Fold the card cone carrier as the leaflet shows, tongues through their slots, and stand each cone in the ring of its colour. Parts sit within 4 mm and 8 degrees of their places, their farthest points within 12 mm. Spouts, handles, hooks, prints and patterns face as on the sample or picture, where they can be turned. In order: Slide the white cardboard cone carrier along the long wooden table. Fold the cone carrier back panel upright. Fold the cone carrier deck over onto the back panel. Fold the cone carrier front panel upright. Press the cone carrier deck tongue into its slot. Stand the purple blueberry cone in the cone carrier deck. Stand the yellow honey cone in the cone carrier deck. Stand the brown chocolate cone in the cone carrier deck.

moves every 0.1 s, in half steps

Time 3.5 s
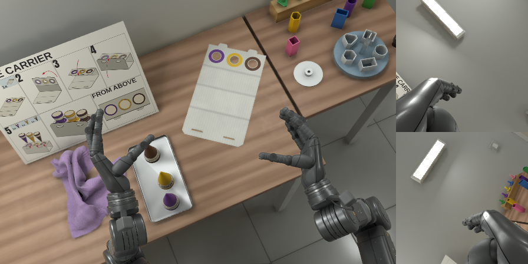C568 R526717336414485549549504587096t515488623i521606624m504606625r487607622l472604602e592792301 L446702337545483587586533462096t515512623i521394624m504394625r487393622l472396602e427795278

R501498498 L503498497
R501490496e522478505 L503490495e515498509
R502476493502500500500e556440509 L502474493e540490521
R504458493e556426501 L502456493502500500500e558476525
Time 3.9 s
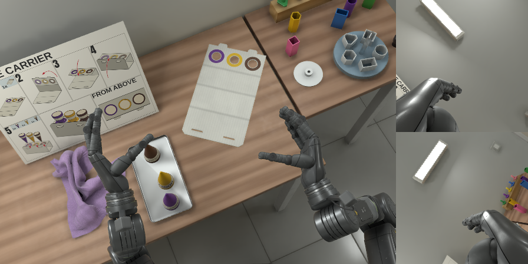C568 R526714335414485549549503587096t515488623i521606624m504606625r487607622l472604602e597787302 L446698336545482587586533462096t515512623i521394624m504394625r487393622l472396602e431794281

R505450495e531434490 L505448495e561466522
R501446498e509444487 L503446495e558458519
R500452500e506452484 L500452500e555458515
R502462501e510460481 L501462504e553464507
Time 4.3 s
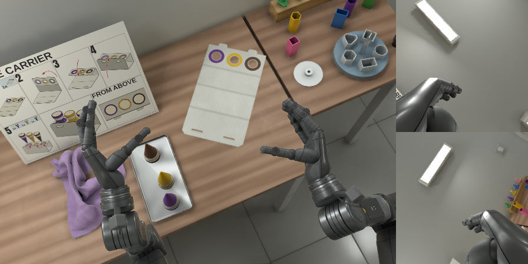C568 R526704335414485548549503587096t515488623i521606624m504606625r487607622l472604602e601774300 L446688336545482587586533462096t515512623i521394624m504394625r487393622l472396602e443785285

R503478503498500500500e510472481 L503476503e550476502
L502490501e540490504
L502500500498500500500e520498505
L502500500
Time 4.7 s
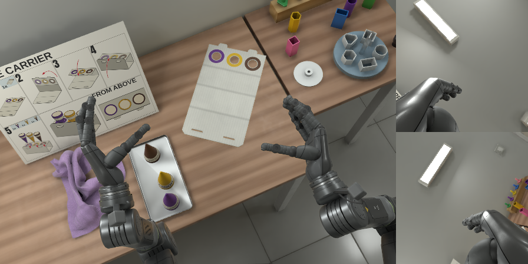C568 R526702336414485549549504587096t515488623i521606624m504606625r487607622l472604602e603770297 L446687337545483587586532461096t515512623i521394624m504394625r487393622l472396602e451783285

hold
hold
hold
B502496502
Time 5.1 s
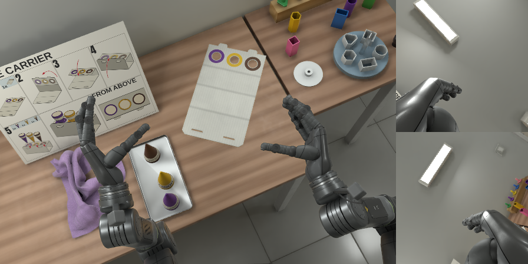C568 R526702336414485549549504587096t515488623i521606624m504606625r487607622l472604602e603770298 L446687337545483587586532461096t515512623i521394624m504394625r487393622l472396602e451782286

B505488508
B510477516
B515465523
B520456528
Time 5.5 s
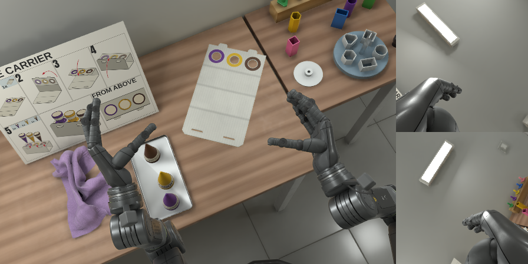C568 R531702340411485544544504590096t515488623i521606624m504606625r487607622l472604602e609770304 L451686337541483590588532466096t515512623i521394624m504394625r487393622l472396602e457782287

B523449532
B525444536
B526442539
B527442539
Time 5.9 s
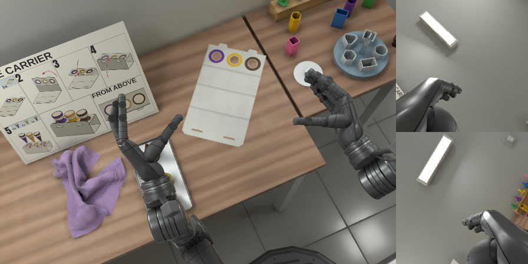C568 R543702351407485534534504594096t515488623i521606624m504606625r487607622l472604602e622770324 L463686339531483594591533476096t515512623i521394624m504394625r487393622l472396602e474782289

B527443538
B525447536
B521453531
B518460526
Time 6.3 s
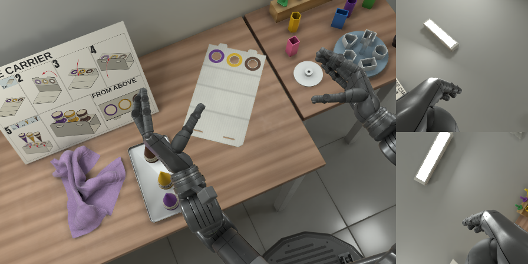C568 R551702364404485524524505597096t515488623i521606624m504606625r487607622l472604602e633770344 L474686343521483596593533485096t515512623i521394624m504394625r487393622l472396602e489782294

B514469520
B509479514
B504490507
hold
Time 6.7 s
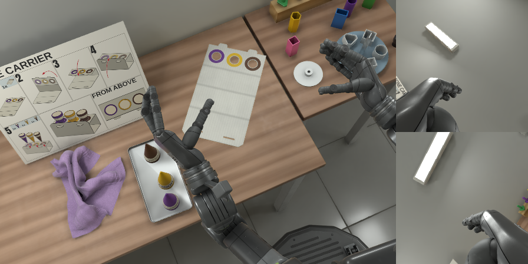C568 R554702367403485521520504598096t515488623i521606624m504606625r487607622l472604602e637770353 L477686344517483597594533489096t515512623i521394624m504394625r487393622l472396602e496782297

hold
hold
hold
hold
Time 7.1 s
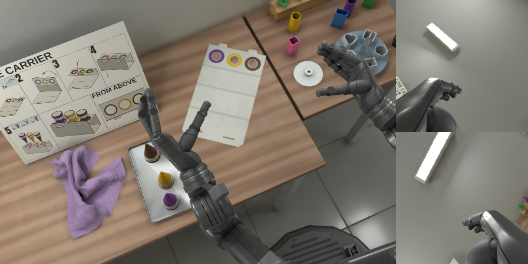C568 R553702367403485521520504598096t515488623i521606624m504606625r487607622l472604602e637770353 L476687344517483597594532489096t515512623i521394624m504394625r487393622l472396602e495782297

hold
hold
R501498498
hold
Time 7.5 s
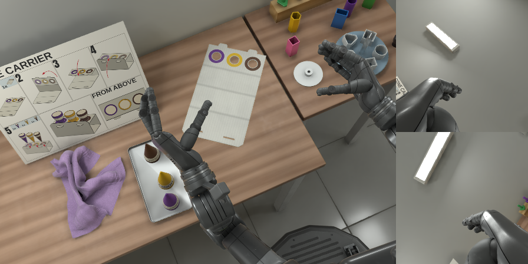C568 R553702367403485521520504598096t515488623i521606624m504606625r487607622l472604602e637770353 L476687344517483597594532489096t515512623i521394624m504394625r487393622l472396602e496782297

hold
Rt502501500i500501499
Rt527518502i501506497m500506499r500502499
Rt554548492i503523488m500519496r499511496l498503498
Rt558576473i504530481m500534487r497525488l495507495
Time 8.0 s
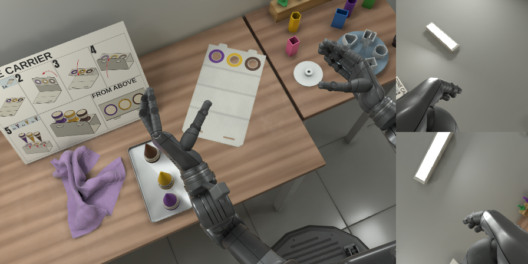C568 R553702367403485521520504598094t541504625i522613621m504613624r487610621l472605602e637770353 L476687344517483597594532489096t515512623i521394624m504394625r487393622l472396602e496782297

Rt527590455i504528479m500534484r496529483l491514488
Rt491575457m501527482l490515486
Rr498510492l493513488
Rt482519489i501504495m500507493r499508492l496506493
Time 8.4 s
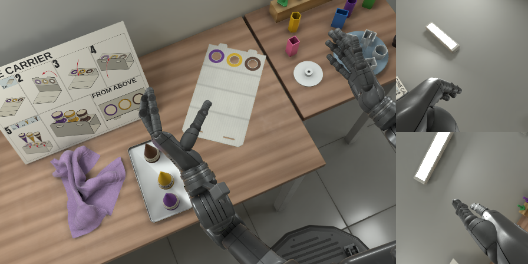C568 R553702367403485521520504598032t565598576i526641600m505650605r483638604l462618592e637770353 L476687344517483597594532489096t515512623i521394624m504394625r487393622l472396602e496782297

Rt490505499r499507493l498504496
Rt496502500l499501499 Lt514510496i501493497r499487495l498495497
Rm500501499l499503497 Lt513518492i501495498r498487495l497496498
Rl500500499 Lt512519491i501495498r498487495
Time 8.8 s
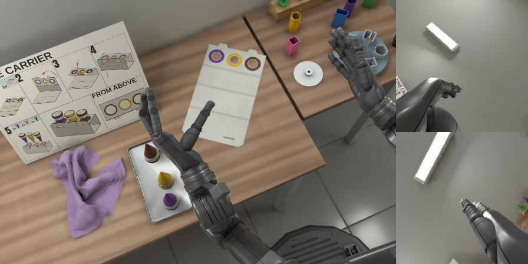C568 R553702367403485521520504598029t556604575i527643597m504653602r483645597l461620589e637770353 L476687344517483597594532489096t525520620i522391623m504394625r487384618l470392600e496782297

Lt511513492i501495498r498488493l497497497
Lt513507494i501495498r499489493l498495497
Rl499504495 Lt513507493i501495497r499491494l498494495
Lt515504494i501495497l498493495
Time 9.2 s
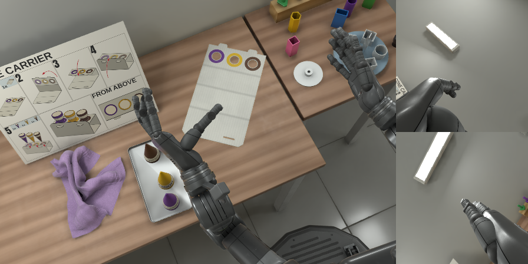C568 R553702367403485521520504598029t556604574i527643597m504654602r483645597l461618591e637770353 L476686344517483597594532489096t540530613i523386621m504394625r485370611l467388597e496782297

Lt513502495i500495497
Lt510501496
Lt513502493
Lt513501493i501495497
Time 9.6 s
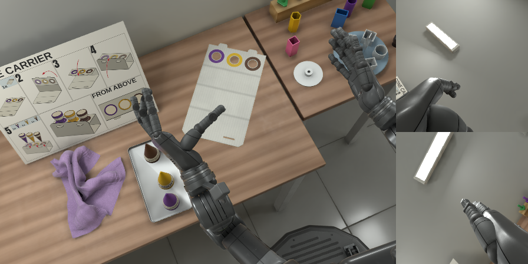C568 R553702367403485521520504598029t556604574i527643597m504654602r483645597l461620589e637770353 L476686344517483597594532489096t555531608i523386620m504394625r484369610l466383593e496782297

Lt511499495i501495497
Lt510499495
Lt509499496i500495497
Lt508499496i500495497
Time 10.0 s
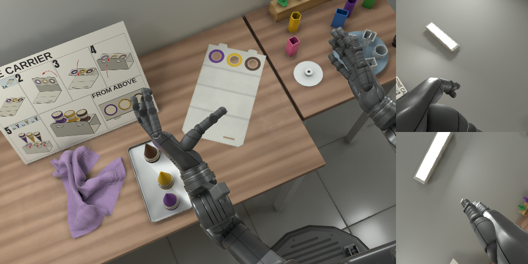C568 R553702367403485521520504598029t556604574i527643597m504654602r483645597l461620589e637770353 L476686344517483597594532489096t569529602i523385620m504394625r484369610l466383593e496782297

Lt509499494i500495497
L505496497t510502491i500495497
L505494497t510500491i500495497
Lt509499492i501495497
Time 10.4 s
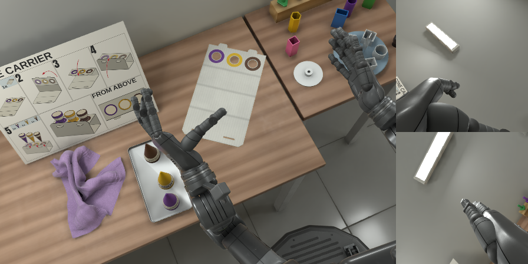C568 R553702367403485521520504598029t556604574i527643597m504654602r483645597l461620589e637770353 L476686344517483597594532489096t582525595i523383619m504394625r484369610l466383593e496782297

Lt508500492i501495497
L503498497t506499494i501495497
Lt506499495i500495497
R505510503507496496500 L513504509493504504500t507498493i500495497
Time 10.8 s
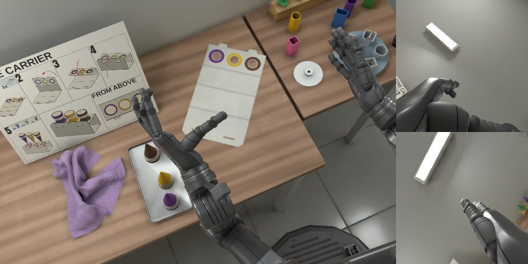C568 R553702367403485521520504598029t556604574i527643597m504654602r483645597l461620589e637770353 L476686344517483597594532489096t591524587i523380618m504394625r484369610l466383593e495782297

R509532510518490489500 L526514529480512509500i500495497
R511548518525484486500 L536520545470516512500t507500491i500495497
R513552519527482485500 L539522550468518512500t507498492i500495497
R513552519527482485500e596506480 L539522550468518512500t507498491
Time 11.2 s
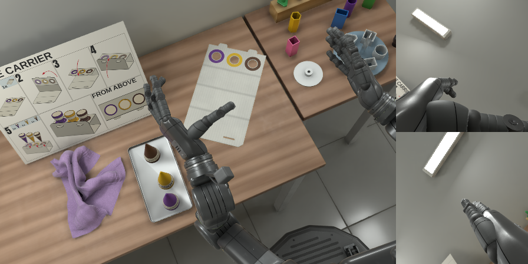C568 R554711370401491510511488599029t556604574i527643597m504654602r482645597l461620589e653775350 L483691352528502596590535474096t600518580i523374614m504394625r484369610l466383593e491778297

R511552518527482485500 L539522548468518512500t507499489
R510550516527482483500 L539522548466518514500t508498486
R510550516527482483500 L537522549468516514500t507497487
R510550516527482485500 L539524548468516514500t507497487
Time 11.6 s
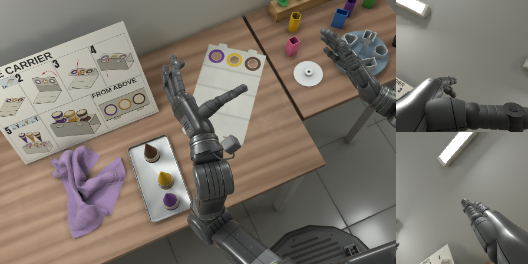C568 R556723373400503496495468595029t556604574i527643597m504654602r482645597l461620589e670773347 L491697362538527589582535455096t609515566i523372612m504394625r484369610l466383593e487772299

R510550516527482485500 L541528550468516514500t506496489
R510550516527482483500 L544534551466514514500t504497491
R510548516527484483500 L545544551467510516500t504498487
R510548516527484483500 L549558548470504520500t503499487
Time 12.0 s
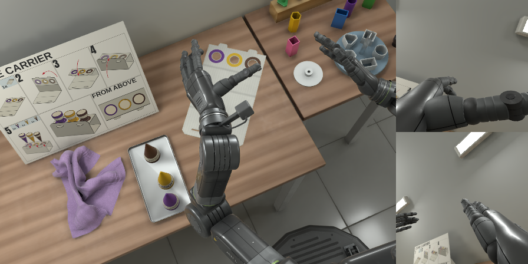C568 R558734377402516485479452585029t556604574i527643597m504654602r482645597l461620589e681766346 L500706373542551575573530439096t616508554i523372612m504394625r484369610l466383593e487765303

R510548514524482482500 L552570543471500524500t503498491
R510548516524482482500 L555580540473494525500t502497493
R512550516526484481500 L554586536478490526500t502497493
R512550514526484481500 L551590533480490528500t502497490
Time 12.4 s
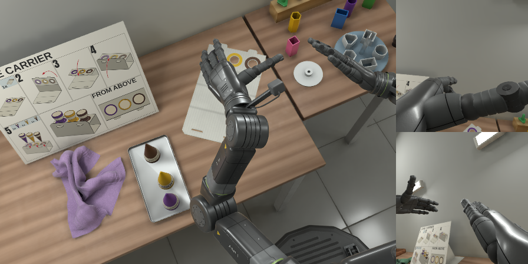C568 R560745380408532478463441572029t556604574i527643597m504654602r482645597l461620589e686753348 L510723382529570565570531436096t620504543i523372612m504394625r484369610l466383593e490767305

R509548512524484480500 L551590533480490528500
R509548512524484480500 L549590533480492526500t502497493
R509550512526482479500 L546594534482498525500t501497494
R509550512526482479500 L537596534485506524500e510522491
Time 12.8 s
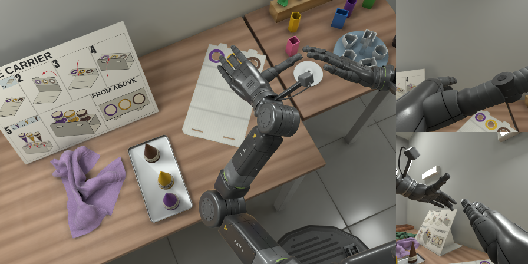C568 R563757383416548475446436555029t556604574i527643597m504654602r482645597l461620589e685742351 L520743389511583555567535434096t622497535i523372612m504394625r484369610l466383593e496771306

R507548511523484478500 L527598535487514522500
R507548511523484478500 L519600534488522519500
R507548511523484478500 L513602536490530517500t500501500
R507548511524484480500 L510600539492532516500
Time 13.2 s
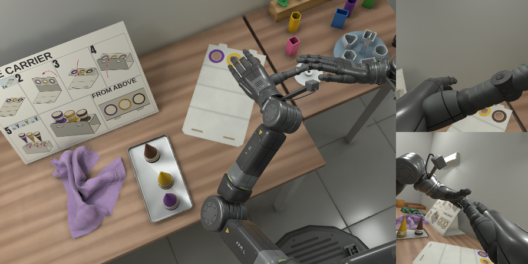C568 R565768386428565475431438537029t556604574i527643597m504654602r482645597l461620589e681737354 L524765396505589546551537422096t622499531i523372612m504394625r484369610l466383593e496776302

R507548511524482480500 L508596539493530514500
R507548511523482478500 L502588543495524512500e495510489
R504544509525482477500 L493582547496516509500
R503542503526482479500i504502498 L484572553498508507500
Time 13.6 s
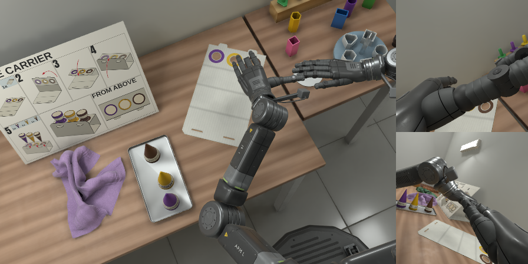C568 R568780390442579479419445520028t556604574i517641599m504654602r482645597l461620589e676734356 L525783405506591541532537413096t622498525i523372612m504394625r484369610l466383593e495779299

R502542500526478479500i509503498 L479566557
R501544494528476481500i515504498 L472562561497494503500
R501544487530472480500i520504498 L464562564
R499544480531466482500i522503499 L461564567
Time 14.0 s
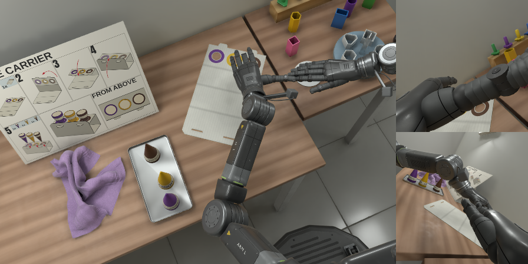C568 R570791394458590486409458507029t556604574i517642598m491653600r481645597l461620589e670731359 L521796416509589544525541412096t621500523i523372612m504394625r484369610l466383593e497780300

R501542485533466484500i516504495m514500502 L469562567
R499532486528470489500i502501498m518502499 L476546551
Ri497501499m504500500r501500500 L495514522
Rm500500499 L499496504
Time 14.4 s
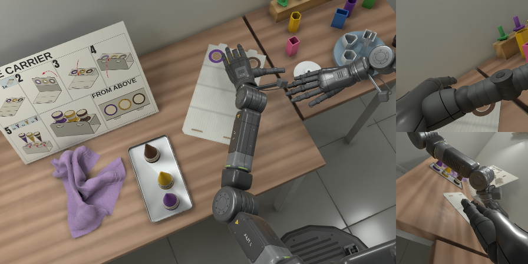C568 R571798394468595494406467487029t556604574i530644596m506653602r482645597l460620588e665730360 L517806426506591541529537412096t622499531i523372612m504394625r484369610l466383593e504777307

R499496496m499500500
Rm499500500
Ri499500500
hold
R497498497 L498498499
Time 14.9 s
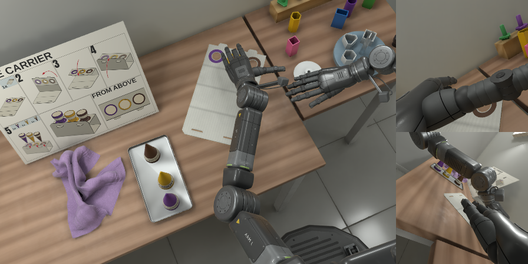C568 R570798394467594495407467486030t556604574i527645595m505653602r482645598l460620588e665731360 L517805426505591540531537412096t622499531i523372612m504394625r484369610l466383593e505776308

R497496495 L498496499
L498496499
hold
hold
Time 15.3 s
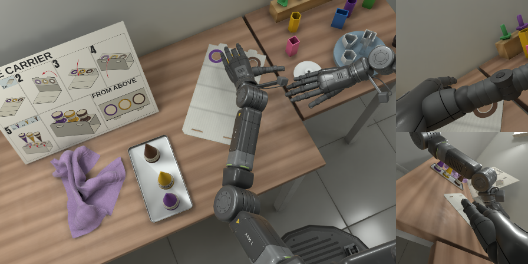C568 R570798393467594495407467486030t556604574i527645595m505653602r482645598l460620588e665731360 L516805426505591540531537412096t622499531i523372612m504394625r484369610l466383593e505776308

L500502498
L503522497
L505540497
L500540498
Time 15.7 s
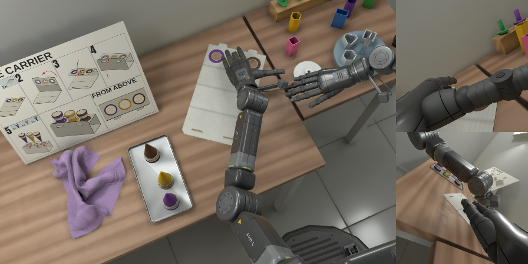C568 R570798393467594495407467486030t556604574i527645595m505653602r482645598l460620588e665731360 L517811426505591540531537412096t622499531i523372612m504394625r484369610l466383593e506778308

L487524499
L469510499
L453502501
L439498505e479476505
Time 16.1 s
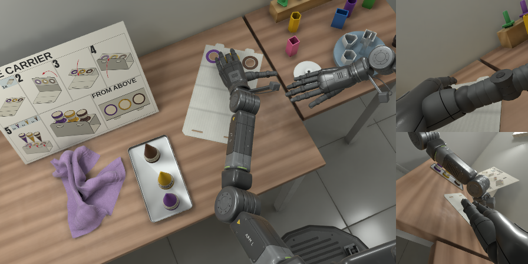C568 R570798393467594495407467486030t556604574i527645595m505653602r482645598l460620588e665731360 L510813427505591540531537412096t622499531i523372612m504393625r484369610l466383593e505777308

L435498504e477472506
L433498496m499501500
L435498487
L438498474
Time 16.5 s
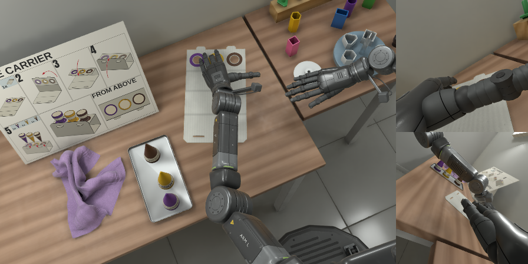C568 R570798393467594495407467486030t556604574i527645595m505653602r482645598l460620588e665731360 L497813426505591540531537412096t622499531i523372612m504393625r484369610l466383593e499773307

L443498463m499502501
L457498451m500501501
L469498442
L483498438
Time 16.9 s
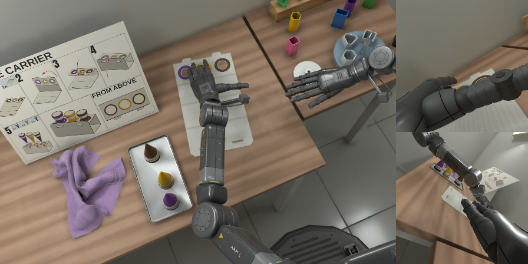C568 R570798393467594495407467486030t556604574i527645595m505653602r482645598l460620588e665731360 L488813416505591541531537413096t622499531i523372612m504393626r484369610l466383593e490776298

L491498438m501502500
L501498444
L504498452
L505498470m499501499
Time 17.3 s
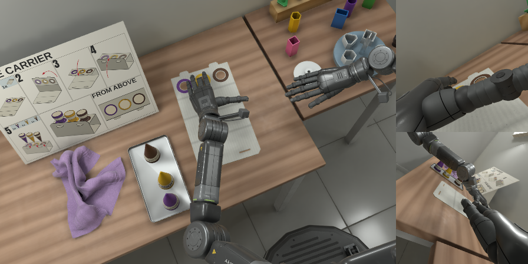C568 R570798393467594495407467486030t556604574i527645595m505653602r482645598l460620588e665731360 L488813405505591541531537413096t622499531i523372612m505394625r484369610l466383593e484780287

hold
Lm498500499
Lm499499500
Lm500498501
hold
Lm502500502
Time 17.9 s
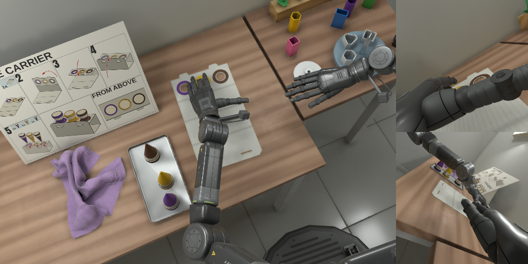C568 R570798393467594495407467486030t556604574i527645595m505653602r482645598l460620588e665731360 L488813405505591540531537412096t622499531i523372612m504393626r484369610l466383593e484781285

L501498498
Lm502502501
L501500498m501502500
Lm500502499
Lm499500498
Lm498500498
L491498490m497501499
L473496474m497503500e474490478
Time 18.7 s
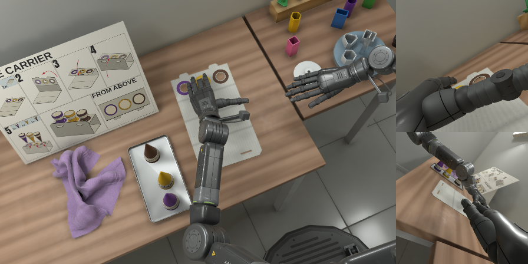C568 R570798393467594495407467486030t556604574i527645595m505653602r482645598l460620588e665731360 L488813404505591540531537412096t622499531i523372612m503392624r484369610l466383593e483781285

L461496458m498504501
L461496450m501503502
L470498446m503503503
L481500441m505503503
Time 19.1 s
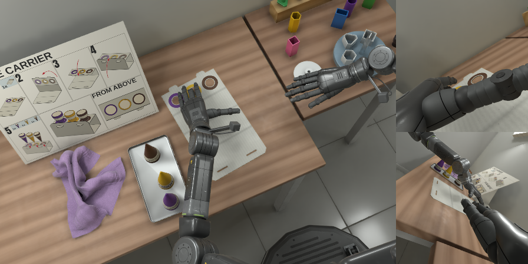C568 R570798393467594495407467486030t556604574i527645595m505653602r482645598l460620588e665731360 L480813395505591541531537413096t622499531i523372612m503394626r484369610l466383593e476779275

L495500439m504502502
L510498442
L523500443m499502499
L533500449m495499498
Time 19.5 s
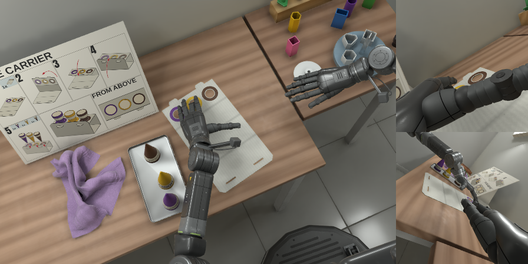C568 R570798393467594495407467486030t556604574i527645595m505653602r482645598l460620588e665731360 L481813383505591541531538413096t622499531i523372612m507394627r484369610l466383593e473780264

L542500453m493496497
L547498457m493497497
L551496463m495500498
L552496469m501502500
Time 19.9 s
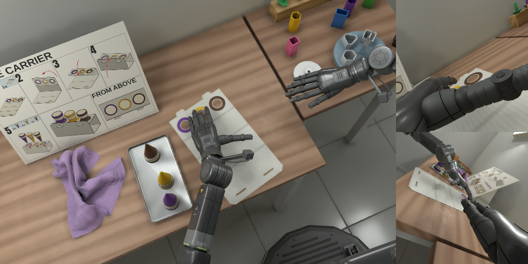C568 R570798393467594495407467486030t556604574i527645595m505653602r482645598l460620588e665731360 L491813374505591541531537413096t622499532i523372612m499391623r484369610l466383593e474783257

L557498473m504503502e512514489
L560500475m505502502
L559498481m505503503
L560500485m505505503
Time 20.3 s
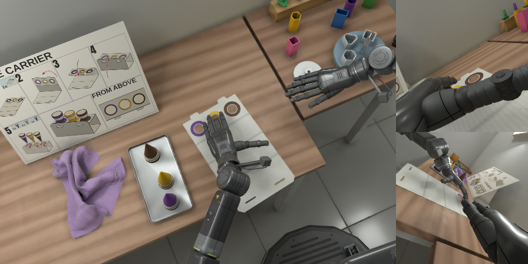C568 R570798393467594495407467486030t556604574i527645595m505653602r482645598l460620588e665731360 L502813369505591541531537413096t622499532i523372612m504392625r484369610l466383593e477787255

L558498492m504507503
L553500497m502508501
L539500501m498506500
L518502500m495501499
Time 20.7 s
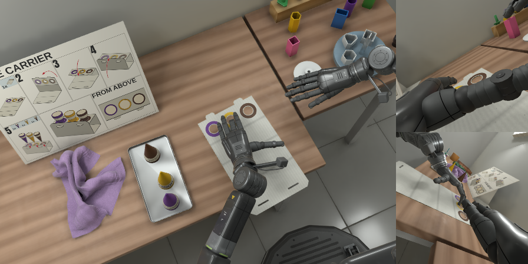C568 R570798393467594495407467486030t556604574i527645595m505653602r482645598l460620588e665731360 L513813369505591541531538413096t622499532i523372612m507396626r484369610l466383593e482792257

Lm493498498
Lm493497497
Lm494496497
Lm498497498
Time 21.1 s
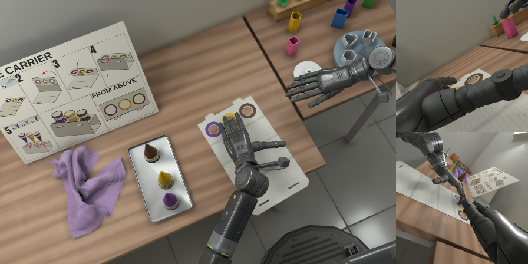C568 R570798393467594495407467486030t556604574i527645595m505653602r482645598l460620588e665731360 L513813368505591541531537413096t622499532i523372612m499393623r484369610l466383593e483792258

L502498501m504498501
L514496507m507503503
L526496512m507503503
L532496513m504505503
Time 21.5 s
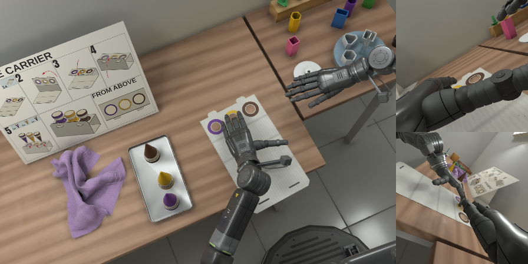C568 R570798393467594495407467486030t556604574i527645595m505653602r482645598l460620588e665731360 L515813370505591540531537412096t622499532i523372612m505392625r484369610l466383593e485793260

L532496511m502505502
L524488506m500505502
L515474502m498505500e498496519
L505452495m496502499e485486516
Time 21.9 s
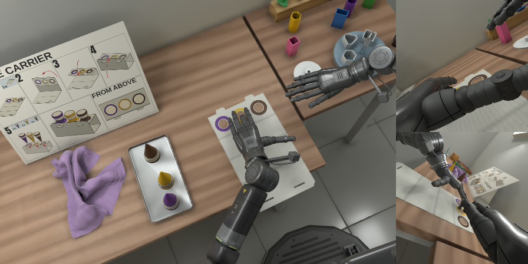C568 R570798393467594495407467486030t556604574i527645595m505653602r482645598l460620588e665731360 L521811372505591540531537412096t622499532i523372612m506397627r484369610l466383593e487794264

L500432484m498498498
L503420472m499496499
L509422469
L509450479m501498500
